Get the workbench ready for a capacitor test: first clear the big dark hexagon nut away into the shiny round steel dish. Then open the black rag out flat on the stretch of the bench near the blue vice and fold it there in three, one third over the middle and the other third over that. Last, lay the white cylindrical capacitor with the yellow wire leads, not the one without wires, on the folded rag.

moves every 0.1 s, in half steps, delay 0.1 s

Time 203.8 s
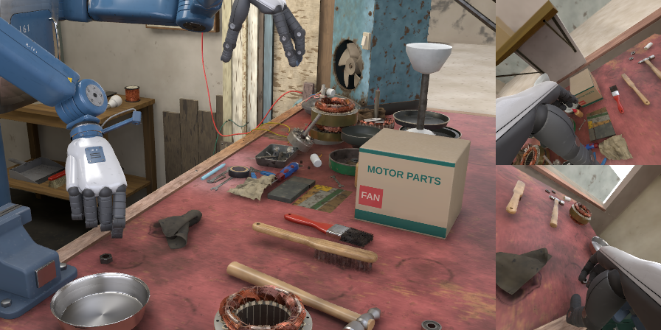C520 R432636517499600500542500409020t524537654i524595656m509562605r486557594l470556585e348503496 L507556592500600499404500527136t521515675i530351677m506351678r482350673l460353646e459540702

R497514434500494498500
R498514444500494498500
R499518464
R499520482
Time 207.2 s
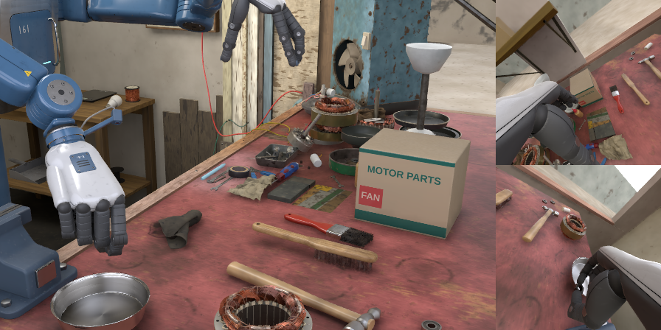C520 R440625476499600501560501420007t525545654i526585656m509562592r486558583l469558575e329500492 L507556592500600499404500527136t521515675i530351677m506351678r482350673l460353646e459541702

R524506399498488498500t500504499m500501500r500502499
R521516413498490498500
R514536443498494498500
R508552471
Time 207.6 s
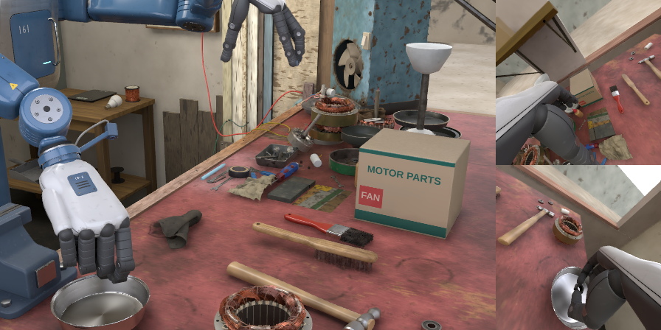C520 R445627457499600501567502426008t524545655i526585656m509563592r486560582l469558574e333502492 L507556592500600499404500527136t521515675i530351677m506351678r482350673l460353646e459541702

R501558490
R498554496
R498544500
R498534500
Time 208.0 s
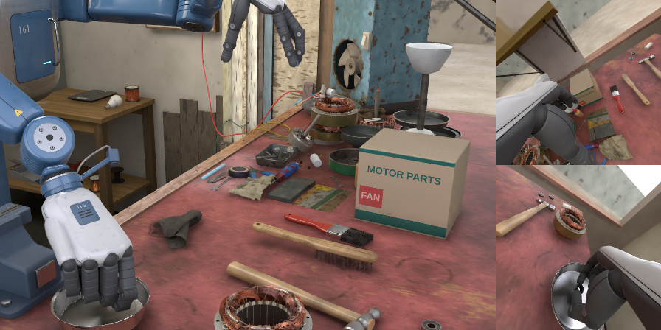C520 R445637455499600501567501426008t524545655i526585656m509563592r486560582l469558574e338507492 L507556592500600499404500527136t521515675i530351677m506351678r482350673l460353646e459541702

R498518498
hold
R498502500
R498502500
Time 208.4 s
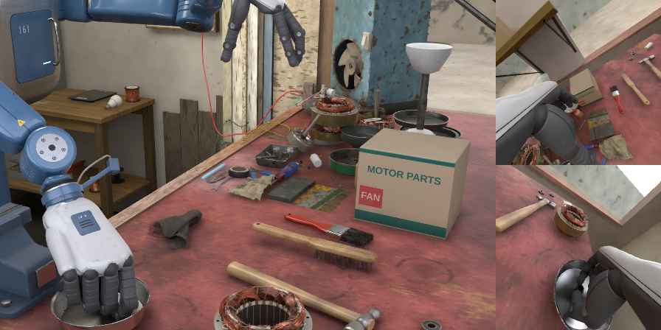C520 R445640455500600501567501426008t524545655i526585656m509563592r486560582l469558574e339510492 L507556592500600499404500527136t521515675i530351677m506351678r482350673l460353646e459541702

hold
hold
Li499500500m500502500
Li497500500m500528498r500515502l500503502
Li494500500m500562479r500559491l502532509
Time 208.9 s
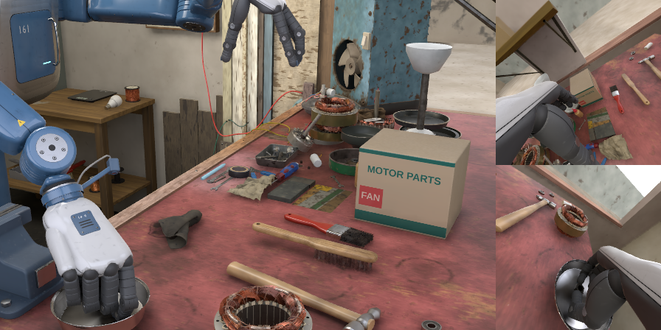C520 R445641455500600501567500426008t524545655i526585656m509563592r486560582l469558574e339510491 L507556592500600499404500527136t521516675i530351677m506351678r482350673l460353646e459541702

Li493500499m502577446r502584458l508576494
Lm503555439r504570425l510586454
Lm502523457r502532434l507553432
Lr501506465l501513452
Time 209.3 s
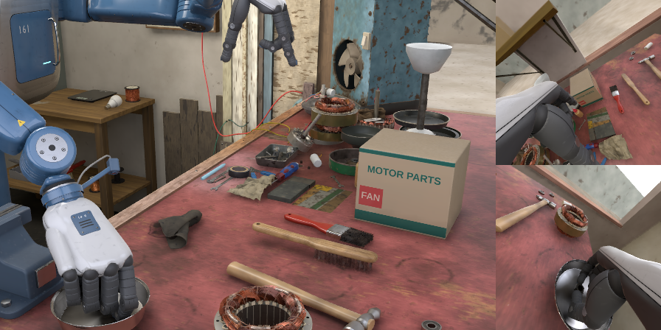C520 R445641455500600501567500426008t524545655i526585656m509563592r486560582l469558574e339510491 L507556592500600499404500527100t521516675i522356678m508433628r484438630l468431638e459541702

Lm501501491l501499482
Rt501503499i500497499 Li500499500m501500494r501500497l501499494
Rt501502499i500498499 L494506498500502500500t500497501i500502500l501500495
R500502498t499500500i501500500 L490516497500504500500t500493501i500506500
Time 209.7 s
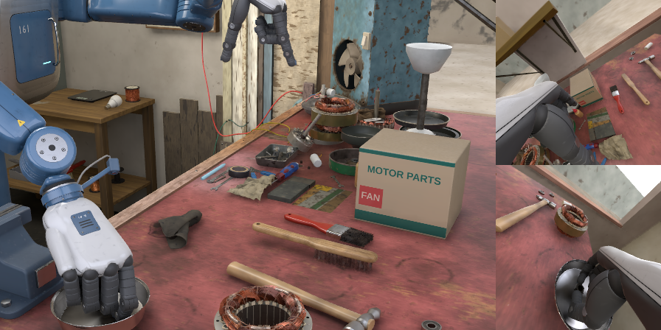C520 R445641455500600501567500426008t524545655i526585656m509563592r486560582l469558574e339510491 L507556592500600499404500527097t521516675i522357678m509438607r486444595l470445588e459541702

Rt499499500i500501500 L484532497500508500500t500490501i500509500
R500500496t500499500i500501500 L480546495500512500500t500489501i500509500
Ri499501500 L473560492500518500500t499490500i499510500
Rt501498500i500502500 L469570492500520500500t499490500i499510500
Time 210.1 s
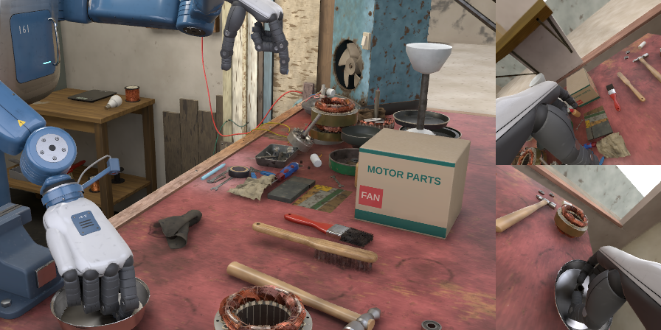C520 R445641455500600501567500426010t524544655i526586656m509563592r486560582l469558574e339510492 L505562592500600499405500532082t522505677i522366678m509438606r486443593l470445585e460545704

R500490498t500496500i500504500 L464576493500522500500t500489500i500511500e499546534
R498472500r501500500l499500500 L464578493500522502500t500489500i500510500
R498454500t500499500i499503500m500499506r501497504l500498503 L464576493500522502500t500489500i500510500
R496446500t500501500m500499510r500496505l501496504 L464578493500522502500t500490500i500511500
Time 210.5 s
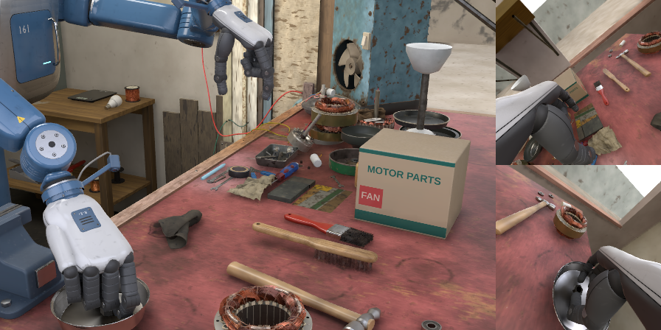C520 R446638455500600501567500426015t524541655i525590656m509563592r486560582l469558574e338508492 L498578591501600500411501546061t521492677i521380678m509438606r486443593l470445585e459555710

R496442502m500499510r499496505l501498507e482466505 L464576493500522500500t500490500i500511500
R499442508m500500507r499500507e483464507 L464576493500520500500t500490500i500511500
R506446525l500501504e489464509 L468570494500518500500t500490500i500511500
R510452547m500500502r500501505l501500503e497468510 L472560494500516502500t500490500i500511500
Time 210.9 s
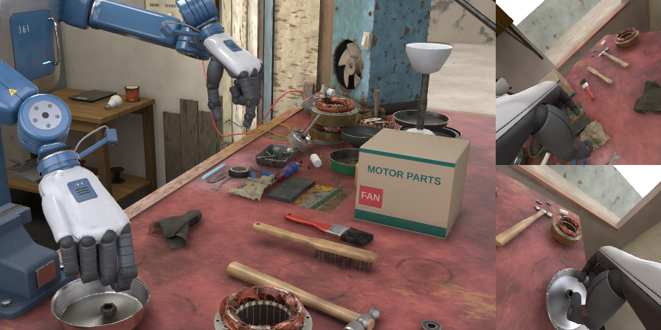C520 R446625456501600500567500426014t524541655i525591656m509562603r486556589l469555581e333502492 L491594590501600500420500560042t521479677i521393678m509438606r486443593l470445585e457565714

R514460553e503466512 L480542495500512502500t500490500i500511500
R513472545m500500501l501500502e507474511 L486528497498508502500t500489500i500506500
R508486529 L492516497498504500500t500489500i500505500
L494508498500502500500t500496499i500507499m500500499r500499500
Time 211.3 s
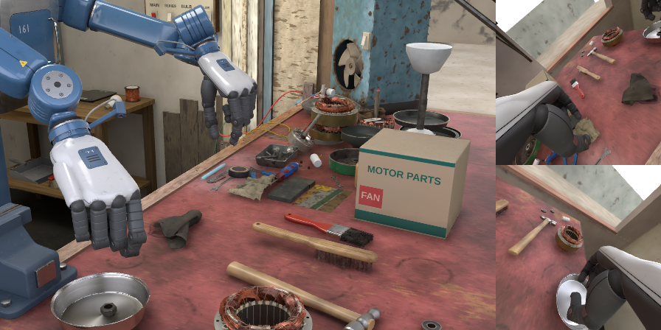C520 R448617466500600500567500426014t524541655i525592656m509562605r486557593l470555584e333496494 L487604589500600500426500567023t521466677i522406678m509438606r486443593l470445585e456571717

Lt502484496i503520495m500500496r500499497l500499497
Lt500499500i499500500m499500500r500500501l501500500
L500500498t500496499i500501499m499500500r499500500
Lt499505502i498489503m500500502r500500502l500500502
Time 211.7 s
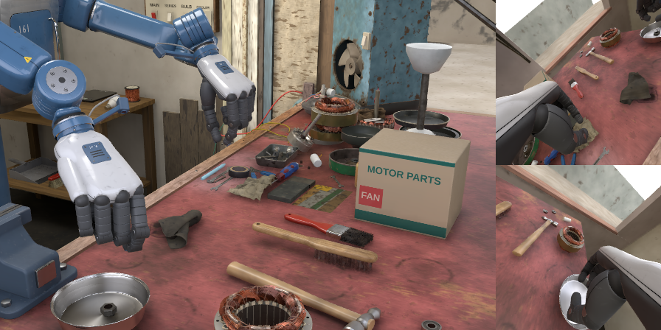C520 R449616467500600500567500426014t524541655i525592656m509562605r486557594l470556585e333496494 L486605589500600500426500568003t522453675i523419676m509438603r486443592l470444583e456571717

Li499494501
L498500496
hold
hold
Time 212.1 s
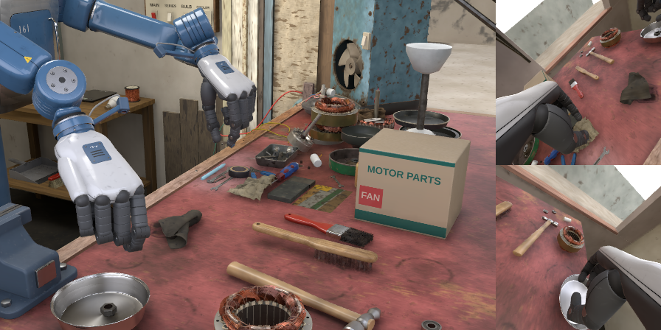C520 R449616467500600501567500426014t524541655i525592656m509562605r486557594l470556585e333496494 L486605589500600500426500568013t521458677i522409678m509438605r486443594l469444585e456571717

hold
Ri500500501
Rt500496506i498507509
Rt500479519i496526520
Rt500464522i496545519
Rt500457514i499545508
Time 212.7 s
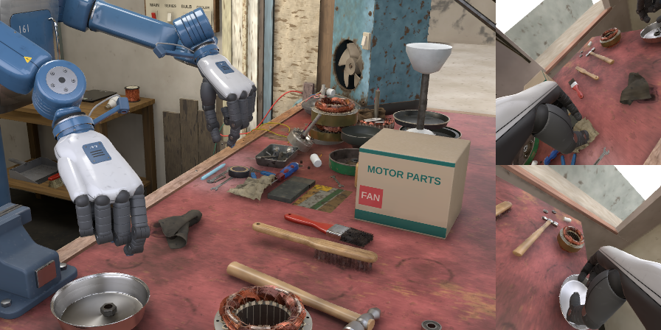C520 R449616467500600501567500426026t524535663i522602668m509562605r486557594l470556585e333496494 L486604589500600500426500568014t521459677i522409678m509438605r486443594l469444585e456571717

Rt497463502i501527500
Ri501511498 Lm499500500
hold
Li501500500
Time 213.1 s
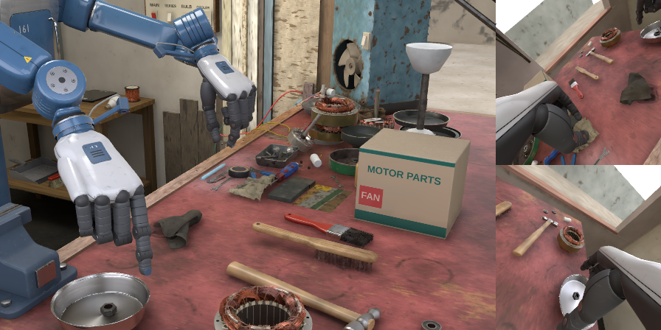C520 R449616467500600501567500426097t522487676i521647676m509562605r486557594l470556585e333496494 L486605589500600500426500568014t521459677i522409678m509438605r486443594l469444585e456571717

hold
R500502500500498500500t500506502i500498501
R501502508500492500500t500510502i500495502 L498504498
R505504518500486500500t500513501i500492502 L496506498500502500500
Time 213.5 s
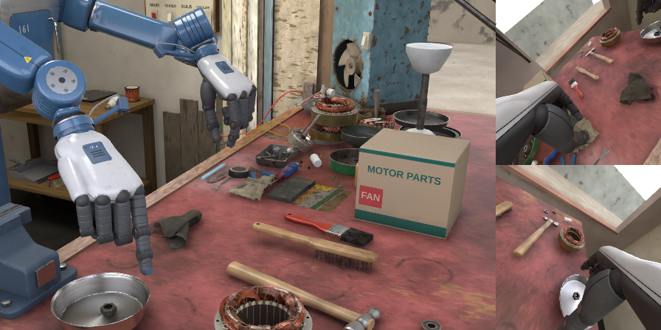C520 R449616468500600500568500427096t521487676i521647677m509562605r486557594l470556585e333496494 L486605589500600500426500568014t521459677i523409678m508438606r486443594l469444585e456571717

R506504527502480498500t500512500i500490501 L494508498500504500500m499500500
R510504533502474498500t500509500i500491500 L492508497498504502500
R510506533502472498500t500509500i500494499 L492508497498504502500
R509506535502474500500t500510500i500493499 L492510497498506502500
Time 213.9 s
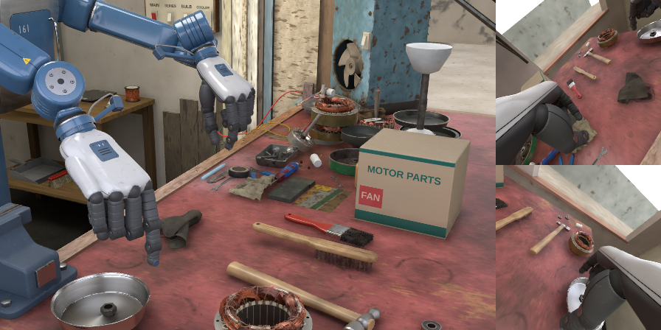C520 R451617474500600501579501439074t521502677i521633679m509562605r486557594l470556585e332496494 L485606588499600499428500569014t521459677i523409678m508438606r486443594l469444585e456573717

R509506535504474500500t500510500i500492500 L490512497500506502500
R509504535504474498500t500510500i500490500 L488516497500506502500m499500500
R510506533502474498500t500509500i500490500 L488516497498508502500i500499500
R509506535502474498500t500509500i500490500 L486518497498508502500i501499500m499500500
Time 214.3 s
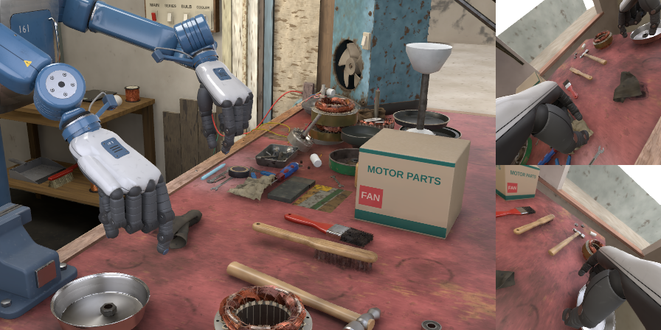C520 R453618482500600502589501455056t521514677i521623678m509562605r486557594l470556585e333495494 L483609588498600499431499573014t521459677i523409678m507438606r486443594l469444585e455574718

R509504535504472498500t500509500i500490500 L486518497498508502500m498501500
R509504535504472498500t500509500i500490500 L486518497498508502500i501499500
R510506533504474498500t500509500i500489500 L486518495498508502500i501499500
R509506535504474500500t500509500i500489500 L484518495498508502500m499500499
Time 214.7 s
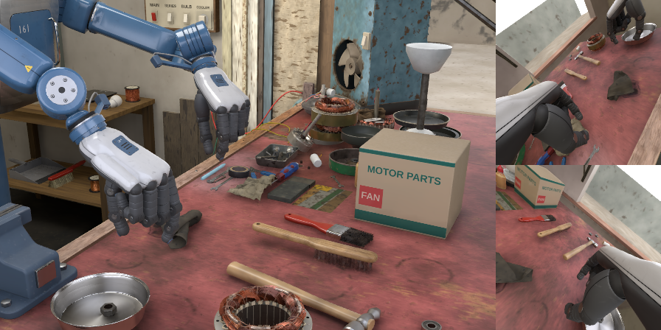C520 R455619489500600504596501474039t521526677i521610678m509562605r486557594l470556585e335495495 L481612588496600497436500577013t521459677i525410678m506438606r486443594l469444585e454577720

R510506533504474500500t500510500i500489500 L484520497498508502500m499500499
R509506535504474498500t500510500i500489500 L486518497498510504500m498500499
R509508535504474498500t500505500i500493500 L486518497498510504500i500499500
R508506533502474498500t500505500i500494500 L486518497498508502500e499504512
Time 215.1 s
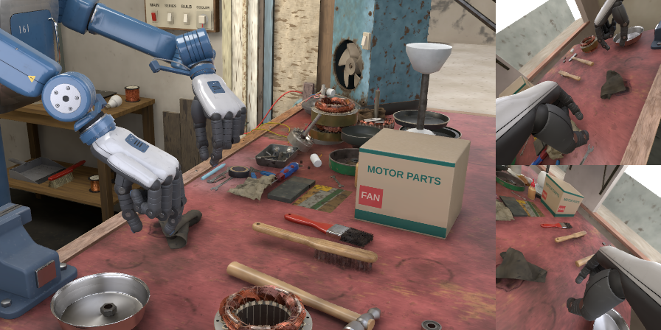C520 R458620497499600505600502493020t521537677i521596679m509562605r486557594l470556585e334501493 L478616587494600497441499581013t521459677i526410678m505438606r486443594l469444585e453580721

R510506533502472498500t500502499i500496499 L486518497498508502500i501499500m498500500e499504512
R509506535504472498500t500506498i500492498m500500497r500501497l500500498 L488516497498508502500
R509506535504474498500t500500499i500498500m500500501r500501500l501500500 L488516497498506502500m498500500
R510506533504474500500t500503500i500497500m499500500r500500499l500500499e516520499 L488514497500506502500i500499501m498500500
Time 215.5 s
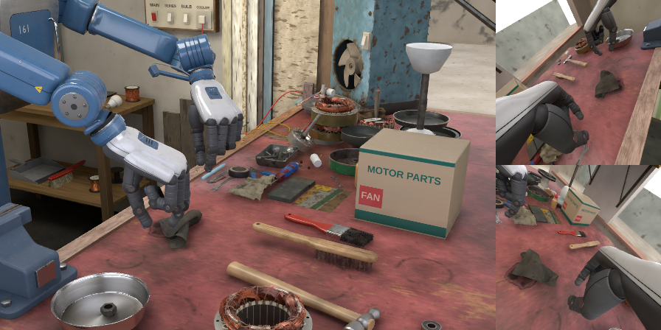C520 R460621505498600506599501513012t522542676i522589677m509562603r486557592l470556584e334510490 L475620587493600495446500584013t521459677i528410678m503438606r486443594l469444585e453581723

R510506533504474500500t500504500i500496499m500500496r500500496l500501497e526508504 L490512497500506502500i501499501
R509506535504474498500l501500496e526508504 L492510495500504502500i501499500m498500500
R509506535504474498500t500498501i500503501m500500502r500500502l500500502e528504506 L494510498498504502500m498500500
R508506533504476498500i499506501m500500503r500500503l500500503e528504506 L494506498
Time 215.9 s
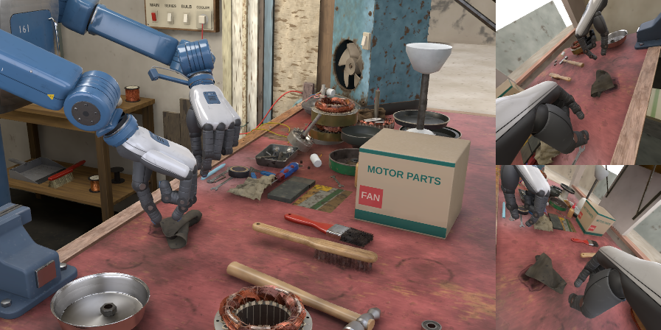C520 R462622513497600507595501532007t522546676i522585677m509562600r486557589l470556581e338513490 L473622586492600495449500586013t521459677i530410678m502438606r486443594l469444585e452582723

R508504527502480500500m499500503l500500503e526504506 L496506500500502500500
R505504518502486500500m500500502r500500502e520500505 L494504498500502500500
R502502506502492500500 Lr499500500
Rm499500501
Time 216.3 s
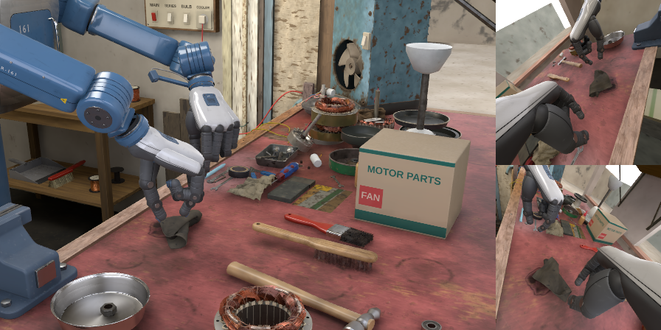C520 R464622518496600508590500544013t521542677i522591678m509562605r486557593l470556584e343514492 L473623586491599495451500587013t521459677i530410678m501438606r486443594l469444585e452583724

Rm499500500
hold
Ri501500500
Rm499500500
L496500498
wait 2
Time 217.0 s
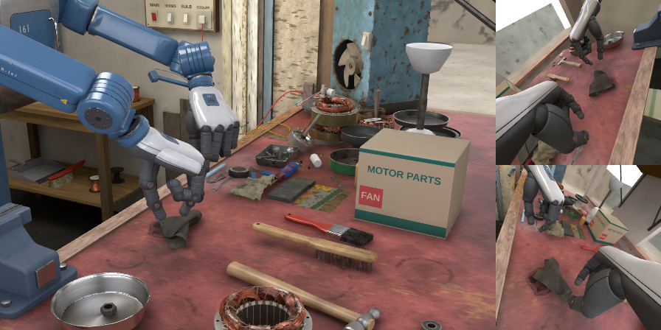C520 R464622518496600508589500545013t521542677i523590678m508562606r486557594l470556584e343514492 L472623586491599495451500587013t521459677i530409678m501438606r485443594l469444585e452583724

Rm499500500
Ri500501500
hold
R504512502500496498500i501501501
R510530505500490498500m499500500e529504508
R510540505500488500500i501501500e543494515
